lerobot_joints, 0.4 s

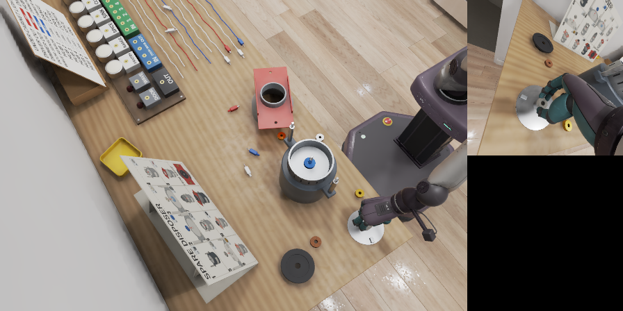R joints -54 42 -32 98 -23 24 74, 569 200 34, 0 0 -100, 92 -39 0, 19, tips 15 28 124, 24 61 125, 7 63 125, -10 40 61, -21 40 55. Torso joints 595. Base. Camera 1023 260 1207, -18 -37 -91, -85 53 -5
{"j1.pos": -53.7, "j2.pos": 41.5, "j3.pos": -32.2, "j4.pos": 97.9, "j5.pos": -22.6, "j6.pos": 24.5, "j7.pos": 74.3, "grip.pos": 20, "thumb_x.pos": 15.4, "thumb_y.pos": 27.5, "thumb_z.pos": 124.3, "index_x.pos": 23.7, "index_y.pos": 60.6, "index_z.pos": 125.3, "middle_x.pos": 6.7, "middle_y.pos": 62.6, "middle_z.pos": 125.2, "ring_x.pos": -9.6, "ring_y.pos": 40.0, "ring_z.pos": 61.2, "little_x.pos": -20.8, "little_y.pos": 39.7, "little_z.pos": 55.4, "t1.pos": 594.7, "forward.pos": 0.0, "left.pos": 0.0, "turn_left.pos": 0.0}

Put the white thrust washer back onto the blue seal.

{"j1.pos": -53.1, "j2.pos": 38.7, "j3.pos": -31.7, "j4.pos": 97.9, "j5.pos": -22.7, "j6.pos": 26.0, "j7.pos": 72.3, "grip.pos": 4, "thumb_x.pos": 17.0, "thumb_y.pos": 42.7, "thumb_z.pos": 119.7, "index_x.pos": 22.9, "index_y.pos": 53.5, "index_z.pos": 122.7, "middle_x.pos": 6.3, "middle_y.pos": 55.7, "middle_z.pos": 122.4, "ring_x.pos": -9.6, "ring_y.pos": 41.0, "ring_z.pos": 57.4, "little_x.pos": -20.9, "little_y.pos": 40.0, "little_z.pos": 52.7, "t1.pos": 594.8, "forward.pos": 0.0, "left.pos": 0.1, "turn_left.pos": 0.0}
